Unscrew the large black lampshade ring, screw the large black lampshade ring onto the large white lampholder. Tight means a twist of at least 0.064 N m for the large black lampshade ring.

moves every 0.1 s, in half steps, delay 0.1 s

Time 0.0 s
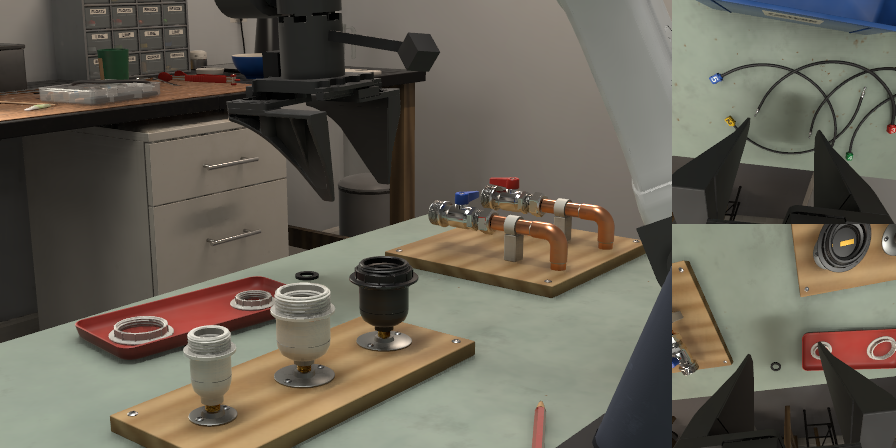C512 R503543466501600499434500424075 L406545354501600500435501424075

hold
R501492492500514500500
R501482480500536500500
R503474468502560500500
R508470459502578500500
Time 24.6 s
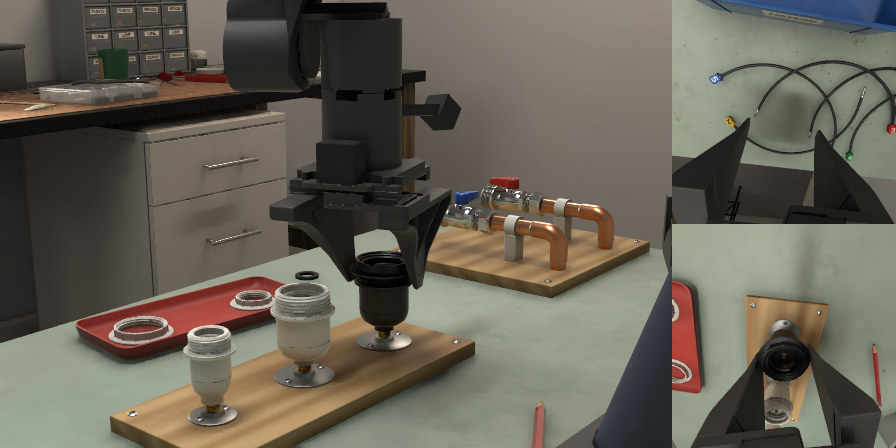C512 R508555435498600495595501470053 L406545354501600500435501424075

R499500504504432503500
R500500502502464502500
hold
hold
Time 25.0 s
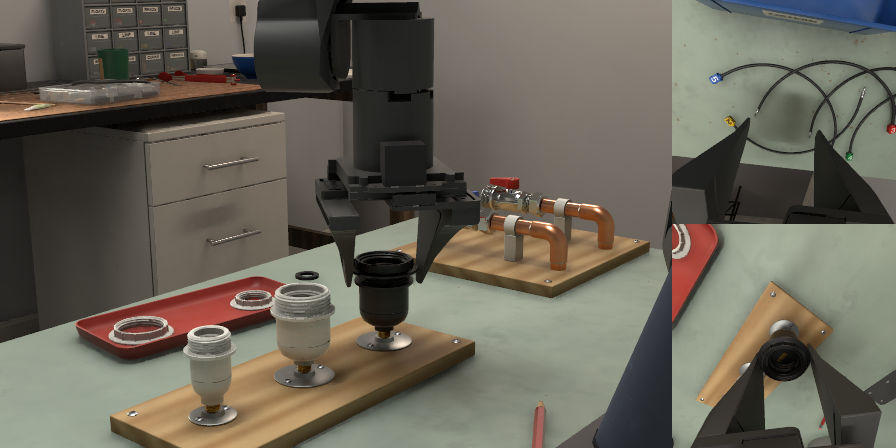C512 R508555435498600496599502512053 L406545354501600500435501424075

R500500502500518500517
R500500502500542498500
R501498504501580496500
R500498502499610496500
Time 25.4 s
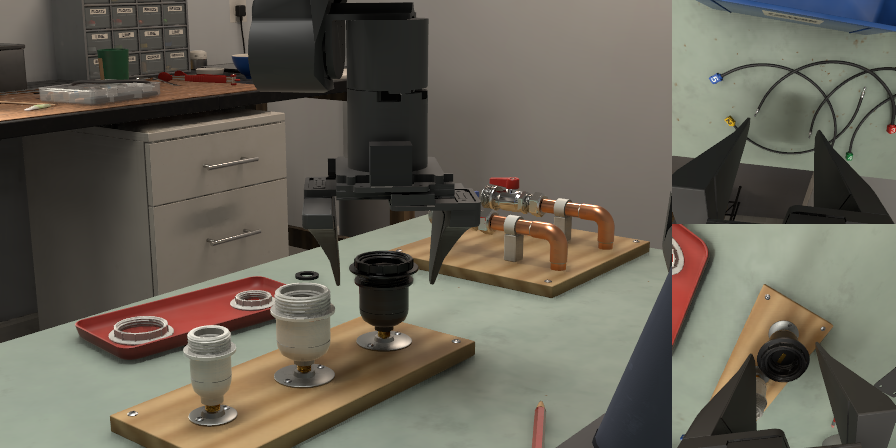C512 R508556435498600496600501493070 L406545354501600500435501424075

R500498500499624496500
R498500498499628496500
R498500500499628496500
R500500500499628496500
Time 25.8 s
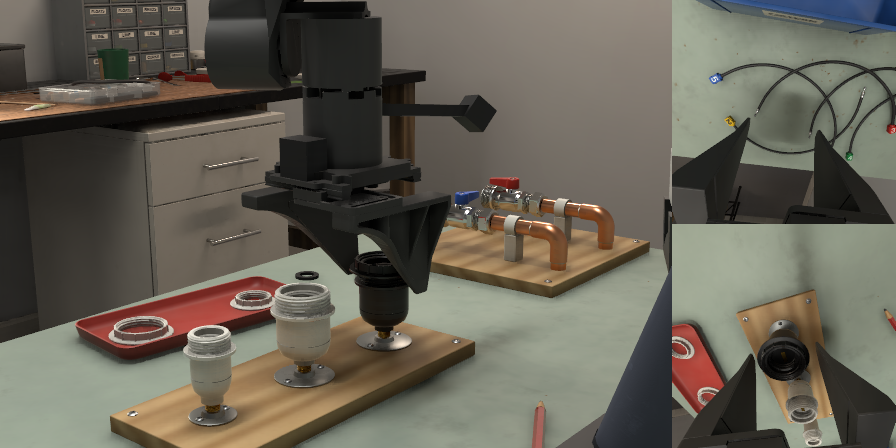C512 R508555435498600497560498420070 L406545354501600500435501424075

R498498502498630498500
R496498501498630498500
R498498502499630496500
R498498502497630495500
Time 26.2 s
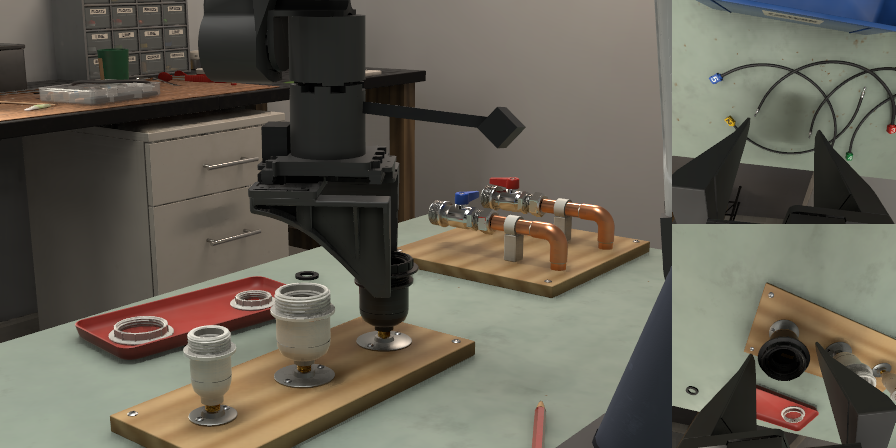C512 R508555435498600497475497403070 L406545354501600500435501424075

R498498502496630497500
R498498502496630497500
R500498500497630495500
R500498500497628495500
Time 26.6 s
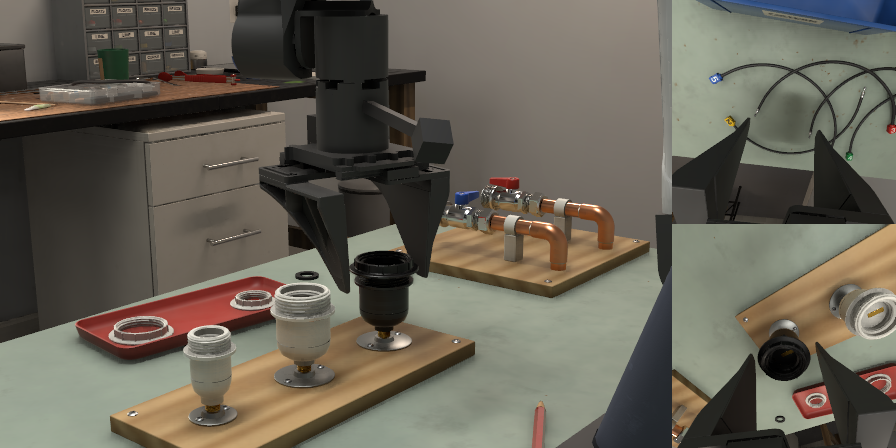C512 R508555435498600497409497459070 L406545354501600500435501424075

R500498500498630498500
R500498500496630497500
R500498502496630497500
R500500502498620498480
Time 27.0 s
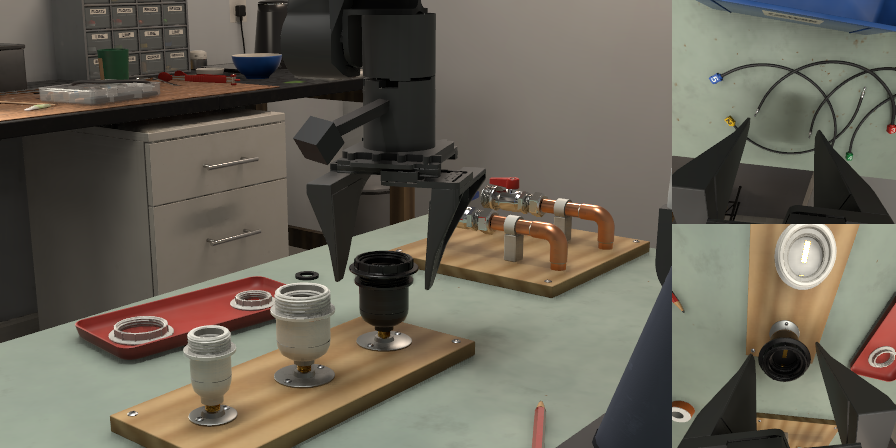C512 R507555435498600497411499545070 L406545354501600500435501424075

R502500502498580498500
R502500502498536500500
hold
R500500500502494500500
